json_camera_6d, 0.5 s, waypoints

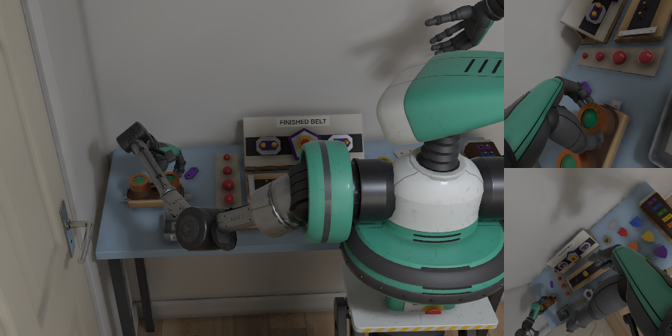R 418 -312 1447, -91 27 30, 36 21 91, 96, tips 15 -12 123, 21 106 124, 4 106 125, -13 107 122, -28 104 102. L -225 28 1718, -2 78 63, -56 51 -65, 49, tips 16 -14 124, 24 -77 125, 6 -78 125, -10 -43 56, -22 -42 51. Base. Camera 1171, 0 -78 -63
{"right": {"position": [0.418, -0.312, 1.447], "rotation": [-0.186, -0.940, 0.287, 0.362, 0.206, 0.909], "gripper": 0.096, "thumb": [0.015, -0.012, 0.123], "index": [0.021, 0.106, 0.124], "middle": [0.004, 0.106, 0.125], "ring": [-0.013, 0.107, 0.122], "little": [-0.028, 0.104, 0.102]}, "left": {"position": [-0.225, 0.028, 1.718], "rotation": [0.830, 0.365, -0.421, -0.557, 0.513, -0.653], "gripper": 0.049, "thumb": [0.016, -0.014, 0.124], "index": [0.024, -0.077, 0.125], "middle": [0.006, -0.078, 0.125], "ring": [-0.010, -0.043, 0.056], "little": [-0.022, -0.042, 0.051]}, "base": [0.000, 0.000, 0.000]}

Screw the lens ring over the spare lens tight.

{"right": {"position": [0.417, -0.312, 1.448], "rotation": [-0.187, -0.939, 0.287, 0.362, 0.206, 0.909], "gripper": 0.096, "thumb": [0.015, -0.012, 0.123], "index": [0.021, 0.106, 0.124], "middle": [0.004, 0.106, 0.125], "ring": [-0.013, 0.107, 0.122], "little": [-0.028, 0.104, 0.102]}, "left": {"position": [-0.226, 0.029, 1.720], "rotation": [0.968, 0.168, -0.185, -0.250, 0.602, -0.759], "gripper": 0.058, "thumb": [0.015, -0.008, 0.124], "index": [0.024, -0.084, 0.125], "middle": [0.006, -0.084, 0.125], "ring": [-0.010, -0.043, 0.058], "little": [-0.022, -0.041, 0.052]}, "base": [0.000, 0.000, 0.000]}
